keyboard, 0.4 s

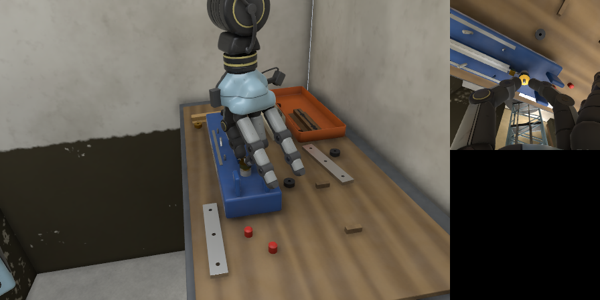R 18 335 556, 1 100 0, 52 0 -85, 12, tips 0 -19 176, 30 125 156, 0 16 178, -30 125 157. Camera 455, -4 50 86, 100 7 0

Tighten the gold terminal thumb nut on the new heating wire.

> d1 w2 k1 q43
